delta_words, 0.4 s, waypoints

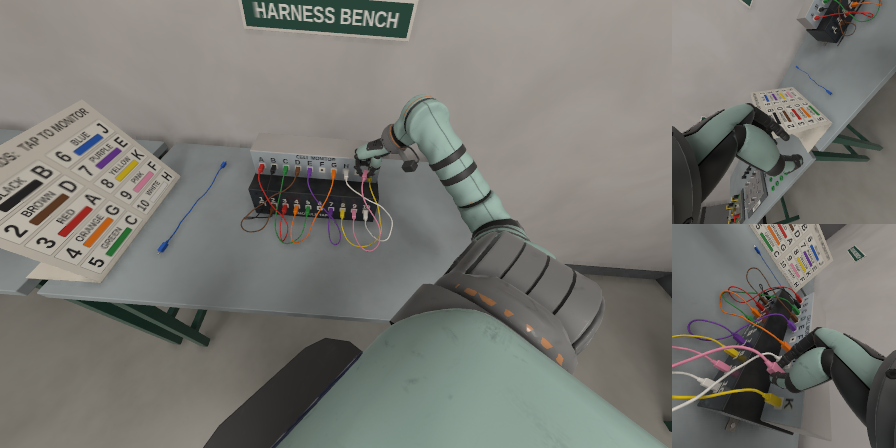R 97 380 483, 7 98 18, -95 1 30, 1, tips 12 30 104, 13 49 105, 5 38 53. L -558 218 54, -25 97 2, -5 1 -100, 15, tips 13 -20 104, 13 -59 105, 5 -36 62. Base. Head -41 48. Camera 570, 4 78 63, 100 -5 0

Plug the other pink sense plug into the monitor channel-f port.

R left 106 down 16 away 17 ccw 12 tipleft 1 close 1t502513496i502488496m500500500 L right 0 tipaway 0 open 1t500501501i500500500m500499500 B500500500
